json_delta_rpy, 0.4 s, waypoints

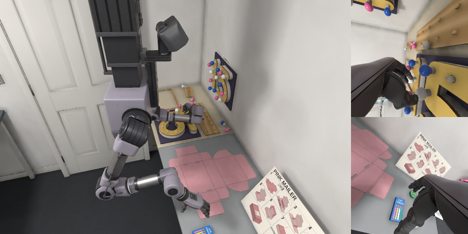R 295 -303 964, 1 -11 -99, 100 8 0, 96, tips 15 -12 123, 26 105 124, 5 106 125, -16 106 122, -40 102 103. L 254 526 904, -66 19 -72, -19 -98 -8, 39, tips 15 -20 124, 23 -74 125, 5 -74 125, -11 -40 66, -27 -38 59. Base. Camera 228 -957 2082, -2 78 -63, 100 1 -2

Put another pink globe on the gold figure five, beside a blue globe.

{"right": {"position": {"x": 0.0, "y": 0.4, "z": 0.1}, "thumb": {"thumb_x": 0.0, "thumb_y": 0.1, "thumb_z": 0.0}}, "left": {"position": {"x": 16.6, "y": 77.3, "z": 16.5}, "rotation": {"roll": 1.2, "pitch": -24.2, "yaw": 11.2}, "grip": 0.42, "thumb": {"thumb_x": 0.0, "thumb_y": 0.6, "thumb_z": 0.0}, "index": {"index_x": -0.1, "index_y": -0.1, "index_z": 0.1}, "middle": {"middle_x": 0.0, "middle_y": -0.2, "middle_z": 0.1}, "ring": {"ring_x": -0.2, "ring_y": 0.0, "ring_z": 0.2}, "little": {"little_x": -0.3, "little_y": -0.1, "little_z": -0.2}}, "base": {"forward": 0.0, "left": 0.1, "turn_left": 0.0}}
